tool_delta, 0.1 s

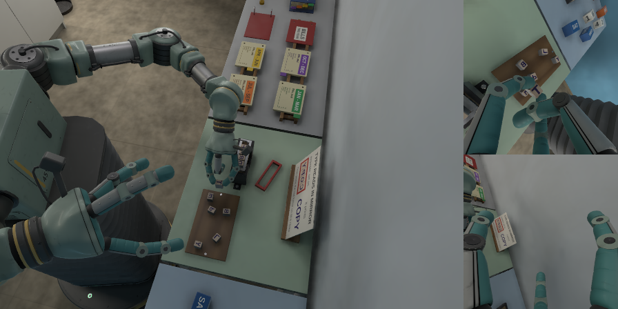R -107 431 187, 86 20 48, 52 -32 -79, 142, tips 0 -82 147, 71 41 147, -71 41 147. L -38 829 403, -10 72 -69, -19 -69 -69, 29, tips 0 -28 102, 17 -9 147, -17 -9 147. Camera 959, 0 86 51, 100 0 0

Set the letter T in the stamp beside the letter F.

R500500500500500500500 L516461445496501504485t500500500i494501498m507501498
